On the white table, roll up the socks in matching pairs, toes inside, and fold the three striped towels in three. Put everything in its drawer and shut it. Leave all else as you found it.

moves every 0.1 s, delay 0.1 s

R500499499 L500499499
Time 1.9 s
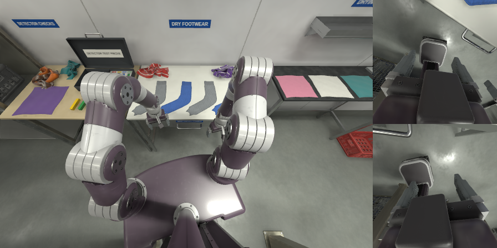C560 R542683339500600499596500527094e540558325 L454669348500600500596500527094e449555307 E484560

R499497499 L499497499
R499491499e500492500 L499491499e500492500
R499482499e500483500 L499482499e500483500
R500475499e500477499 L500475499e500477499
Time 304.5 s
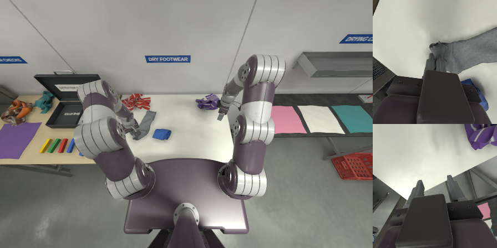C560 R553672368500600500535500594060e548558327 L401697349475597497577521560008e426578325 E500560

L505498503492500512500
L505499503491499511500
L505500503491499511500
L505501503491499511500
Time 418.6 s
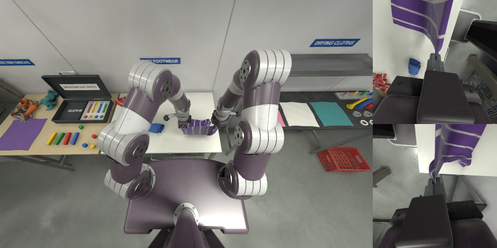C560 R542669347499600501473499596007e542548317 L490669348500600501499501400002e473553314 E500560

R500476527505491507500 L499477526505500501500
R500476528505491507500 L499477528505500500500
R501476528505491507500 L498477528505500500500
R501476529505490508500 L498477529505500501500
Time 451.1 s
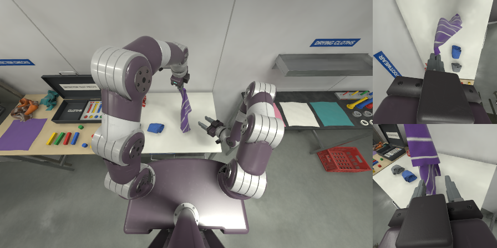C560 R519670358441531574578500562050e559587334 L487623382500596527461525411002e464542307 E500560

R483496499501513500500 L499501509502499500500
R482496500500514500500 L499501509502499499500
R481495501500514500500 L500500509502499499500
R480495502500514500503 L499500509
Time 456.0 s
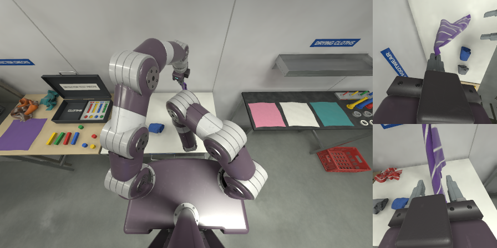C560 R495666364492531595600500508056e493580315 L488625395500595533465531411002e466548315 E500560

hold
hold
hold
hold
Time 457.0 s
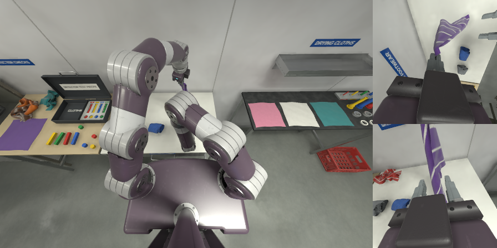C560 R495666364496531595600501503049e491579313 L488624393500595532465530411002e466547313 E500560

R499500498500506499500 L501497491
R498499498500505500497 L501497491499499500500
R499499498500505500500 L500496491
R499499498500505500497 L500496491498500500500
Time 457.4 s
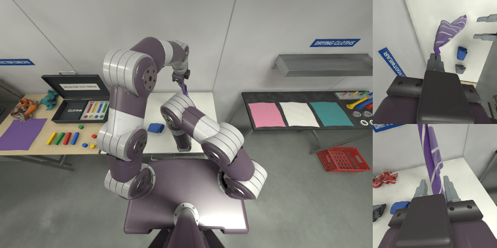C560 R494666363504531595600500496043e488579310 L488623390500595531466529411002e465545311 E500560

R499499498500505500500 L501497491
R499499498500505500500 L501497492
hold
R500499498
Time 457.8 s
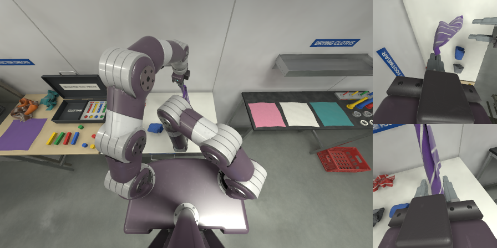C560 R494666363510531594599500489040e486579308 L488622387500596530465528410002e465544310 E500560

hold
L501499499
hold
hold
hold
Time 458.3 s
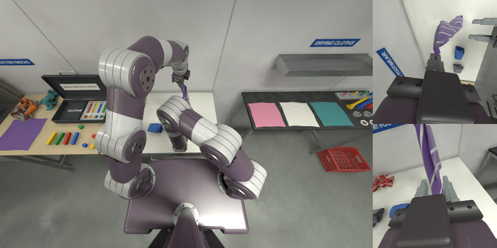C560 R494666363510531594599500489040e486579308 L488622387500596529465528410002e465544310 E500560

hold
hold
hold
hold
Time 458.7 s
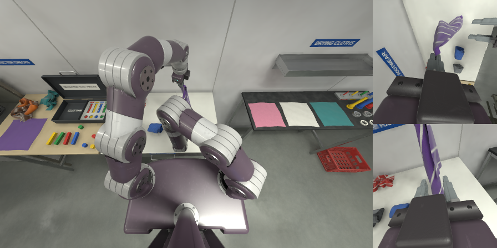C560 R494666363510531594599500489040e486579308 L488622387500596529465528410002e465544310 E500560

hold
hold
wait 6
R504504513503503500488
R507508527506504499487
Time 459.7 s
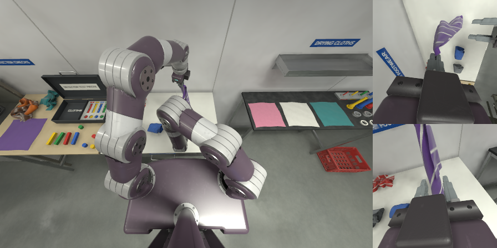C560 R494666364510531595599500489040e487581310 L488622387500596529465528410002e465544310 E500560

R507508529
R505506524502501500500
R503504517
R502502511
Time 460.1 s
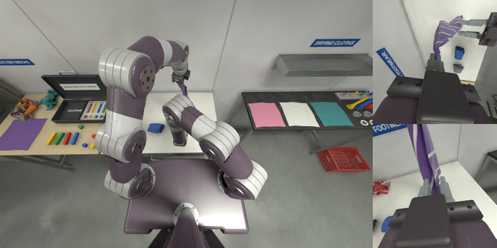C560 R496669375514526596599500485027e490586316 L488622387500596529465528410002e465544309 E500560

R501501504
hold
hold
R501499500500500500486
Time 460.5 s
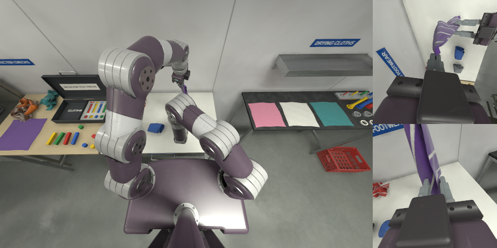C560 R496670377514526596599500485027e491587318 L488622387500596530465528410002e465544310 E500560

hold
hold
R500499498
R500499498500500500493
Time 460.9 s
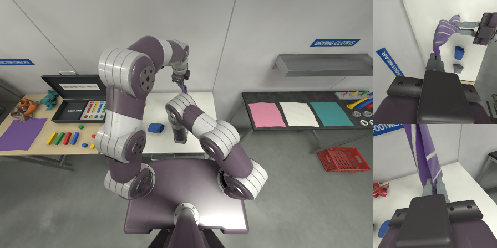C560 R496670378514526596599500485013e491587318 L488622387500596529465528410002e465544310 E500560

R500499499500500500493
R501499499500500500495
hold
hold
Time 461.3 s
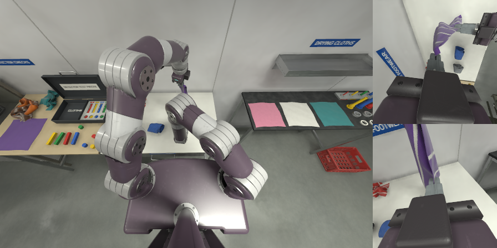C560 R496670377514526596599500485003e491587318 L488622387500596529465528410002e465544310 E500560

hold
hold
hold
hold
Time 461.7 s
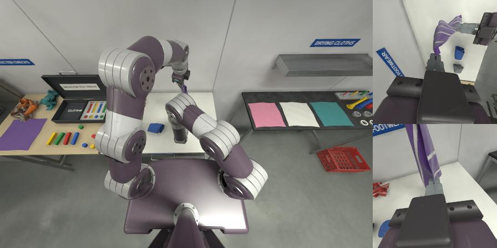C560 R496670377514526596599500485003e491587318 L488622387500596529465528410002e465544310 E500560

hold
hold
hold
hold
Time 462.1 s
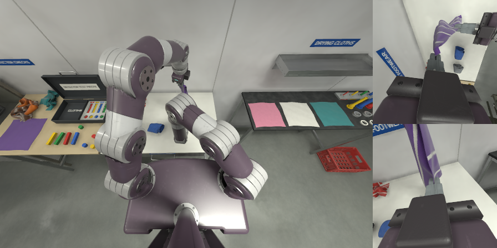C560 R496670377514526596599500485003e491587318 L488622387500596529465528410002e465544310 E500560

hold
hold
hold
hold
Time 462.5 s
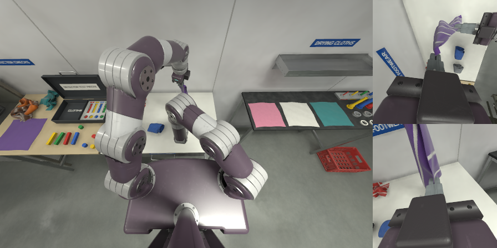C560 R496670377514526596599500485003e491587318 L488622387500596529465528410002e465544310 E500560

hold
R506496499500495494500 L500499498500499500500
R513493499500491489500 L500499498500498499500
R517492499500489487500 L501499499500497499500
R517492498500489486500 L502499499500497499500
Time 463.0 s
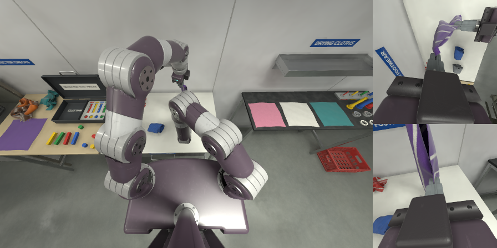C560 R501668377507525597599487496003e496585321 L488622387500596529468528409002e465544310 E500560

R516492498501489486500 L501499499500497499500
R516492499501489486500
R516492499500489486500 L500499498500497500500
R516492499500489486500 L500499499500497500500
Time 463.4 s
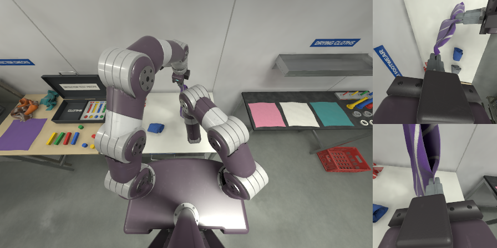C560 R507665377497525597594467512003e505582326 L488622387500596529472528408002e465544310 E500560

R516492498501489486500 L501499499500497499500
R515492498501489487500 L501499499500497499500
R509495499500493492500 L500499498
hold
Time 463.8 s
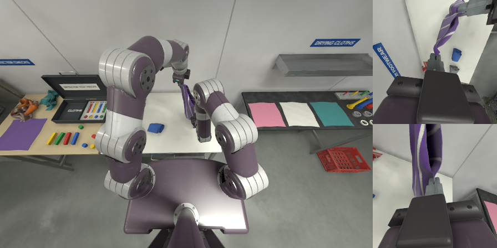C560 R512662376487526596584452524003e516580330 L488622387500596529475528407002e464544310 E500560

hold
hold
hold
hold
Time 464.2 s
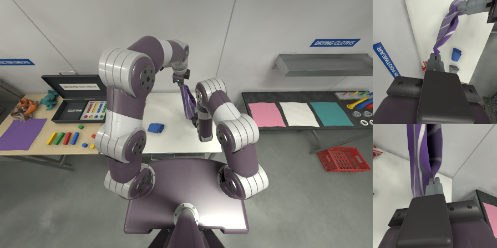C560 R513662377487526596584452524003e516580330 L488622387500596529475528407002e465544310 E500560

hold
hold
hold
hold
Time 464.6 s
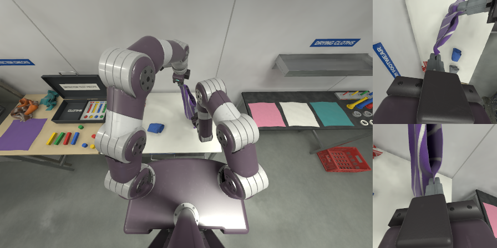C560 R513662377487526596584452524003e516580330 L488622387500596529475528407002e465544310 E500560

hold
hold
hold
hold
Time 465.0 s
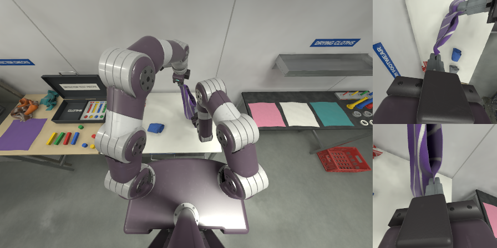C560 R513662377487526596584452524003e516580330 L488622387500596529475528407002e465544310 E500560

hold
R493504498500504505500
R486509498500508511500
R482511497499509513500
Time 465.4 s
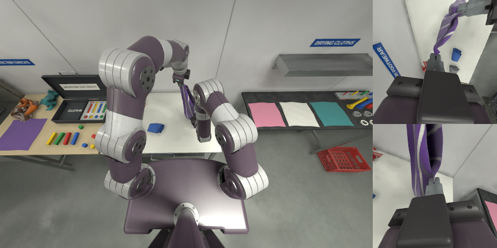C560 R510664377491525596589458520003e510582329 L488622387500596529475528407002e464544310 E500560

R483510497499509513500
R486509497499509513500
R490507498499509513500
R493505498499509513500
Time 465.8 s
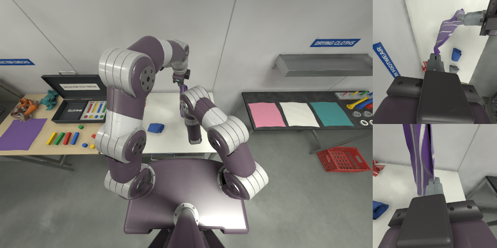C560 R504668376499525597597476508003e501586325 L488622387500596529475528407002e465544310 E500560

R496503498499509513510
R498501498500506508505
R499500498500502503497
R500499499
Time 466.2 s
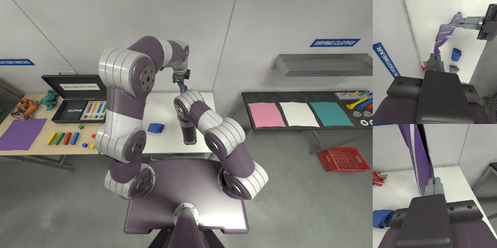C560 R503670376504526597599489499007e498586322 L488622387500596529475528407002e465544310 E500560

hold
hold
R500499499500500500504
R500499499
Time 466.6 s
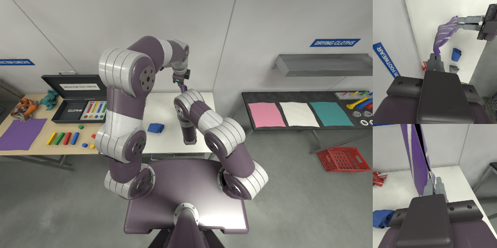C560 R503670376504526597599489499014e498586322 L488622387500596529475528407002e465544310 E500560

hold
hold
hold
hold
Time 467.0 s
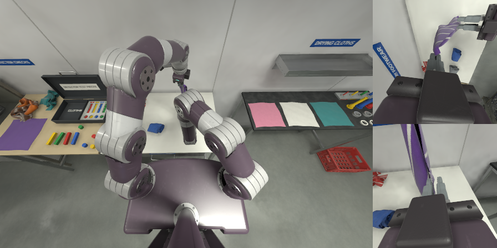C560 R503670376504526597599489499014e498586322 L488622387500596529475528407002e465544310 E500560

hold
hold
hold
hold
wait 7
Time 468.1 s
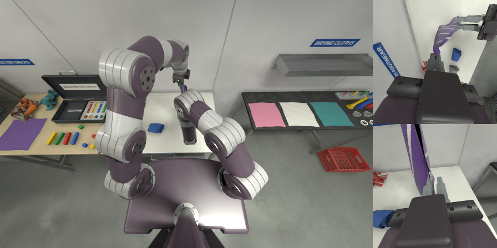C560 R503670376504526597599489499014e498586322 L488622387500596529475528407002e465544310 E500560

hold
R501500502
R501501506
R501501507
R500501506
R500500503
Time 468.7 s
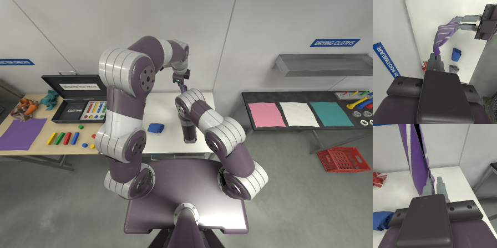C560 R503670379504526597599489499014e499587324 L488622387500596529475528407002e465544310 E500560

hold
hold
hold
hold
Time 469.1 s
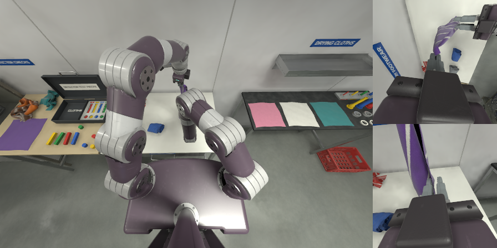C560 R503670379504526597599489499014e499587324 L488622387500596529475528407002e465544310 E500560

hold
hold
hold
hold
R502500501
